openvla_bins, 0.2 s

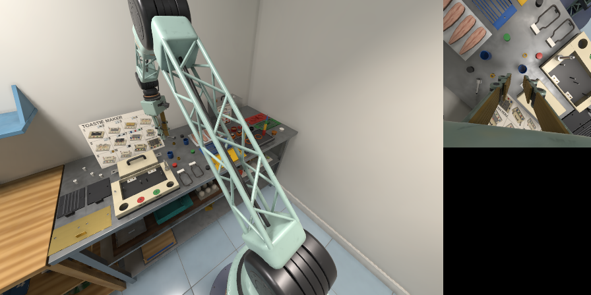R -377 -88 978, 4 79 61, -27 60 -75, 37. Base. Camera 743, 0 -76 -64

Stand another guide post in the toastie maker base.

120 103 160 127 136 132 53 128 128 128
